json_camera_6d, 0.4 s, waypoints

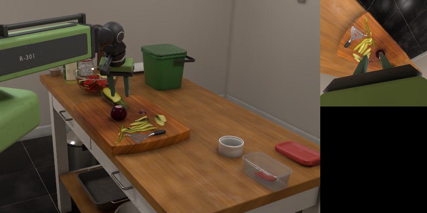R -144 -51 1467, 2 71 71, -100 -5 8, 40. Camera 1585, 2 -93 -36
{"arm": {"position": [-0.144, -0.051, 1.467], "rotation": [-0.094, 0.706, -0.702, -0.995, -0.050, 0.083], "gripper": 0.040}}

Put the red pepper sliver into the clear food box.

{"arm": {"position": [-0.146, 0.050, 1.505], "rotation": [-0.094, 0.706, -0.702, -0.995, -0.050, 0.083], "gripper": 0.040}}
